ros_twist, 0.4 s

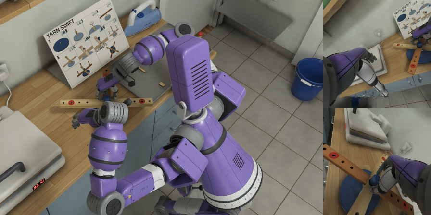R 517 8 131, 0 1 -100, 76 65 0, 28, tips 15 17 124, 15 76 125, 7 43 74, -10 40 66. L 375 279 336, 0 0 -100, -100 0 0, 96, tips 15 12 123, 21 -106 124, 4 -106 125, -13 -107 122. Base. Camera -130 843 1465, 25 -55 -80, -86 -50 8

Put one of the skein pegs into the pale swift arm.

right_twist: {linear: {x: -0.020, y: -0.074, z: 0.121}, angular: {x: 0.00, y: 0.00, z: -0.08}}
right_gripper: {position: 0.028}
right_thumb: {thumb_x: 0.000, thumb_y: 0.000, thumb_z: 0.000}
right_index: {index_x: 0.000, index_y: 0.000, index_z: 0.000}
right_middle: {middle_x: 0.000, middle_y: 0.000, middle_z: 0.000}
right_ring: {ring_x: 0.000, ring_y: 0.000, ring_z: 0.000}
left_twist: {linear: {x: 0.000, y: 0.000, z: 0.000}, angular: {x: 0.00, y: 0.00, z: 0.00}}
left_gripper: {position: 0.096}
left_thumb: {thumb_x: 0.000, thumb_y: 0.000, thumb_z: 0.000}
left_index: {index_x: 0.000, index_y: 0.000, index_z: 0.000}
left_middle: {middle_x: 0.000, middle_y: 0.000, middle_z: 0.000}
left_ring: {ring_x: 0.000, ring_y: 0.000, ring_z: 0.000}
cmd_vel: {linear: {x: 0.000, y: 0.000}, angular: {z: 0.000}}
